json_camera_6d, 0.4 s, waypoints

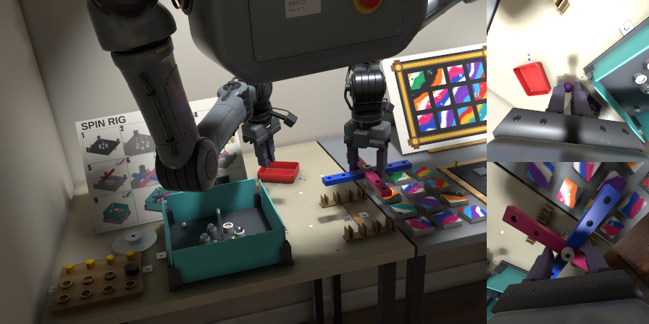R 295 21 1130, 11 90 42, 82 16 -55, 58. L 60 -7 1245, 16 83 54, -66 50 -57, 17. Base. Camera 645, -11 -90 -42
{"right": {"position": [0.295, 0.021, 1.130], "rotation": [0.558, -0.407, 0.723, 0.822, 0.157, -0.547], "gripper": 0.058}, "left": {"position": [0.060, -0.007, 1.245], "rotation": [0.738, 0.265, -0.621, -0.656, 0.499, -0.566], "gripper": 0.017}, "base": [0.000, 0.000, 0.000]}

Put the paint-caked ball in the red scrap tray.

{"right": {"position": [0.295, 0.020, 1.130], "rotation": [0.559, -0.406, 0.723, 0.822, 0.157, -0.547], "gripper": 0.048}, "left": {"position": [0.085, -0.039, 1.338], "rotation": [0.677, 0.379, -0.631, -0.707, 0.574, -0.413], "gripper": 0.000}, "base": [0.000, 0.000, 0.000]}
